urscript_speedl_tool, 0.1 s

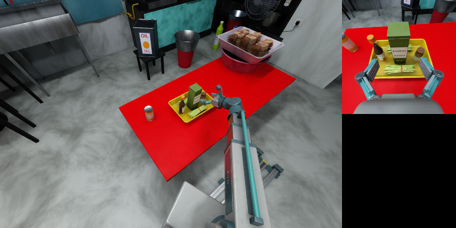R 242 711 655, -50 50 71, 82 0 57, 96. Base. Camera 926, 0 81 59, 100 0 0

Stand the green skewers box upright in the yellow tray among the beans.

speedl(in_tool([0.000, 0.000, 0.000, 0.00, 0.00, 0.00]), a=5)
rq_move(0)
set_base([0.000, 0.000, 0.00])
